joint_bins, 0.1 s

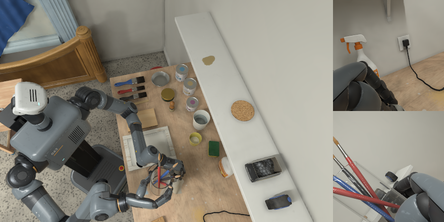R joints 57 28 -21 111 39 -52 112, 623 46 1453, 15 99 0, 99 -15 1, 40, tips 17 16 123, 26 74 124, 6 71 124, -15 72 120. L joints 19 31 -33 107 -12 -67 89, 653 169 1015, 48 -22 -85, -78 -55 -30, 0, tips 17 -35 124, 24 -49 124, 6 -47 125, -13 -48 121. Torso joints 732. Camera 692 -65 2240, -22 39 -89, 86 51 1

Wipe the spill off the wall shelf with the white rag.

128 128 128 128 128 128 128 67 128 128 128 128 128 128 128 128 128 128 128 128 127 128 128 128 125 129 129 0 128 130 129 129 127 129 128 128 128 128 128 128 128
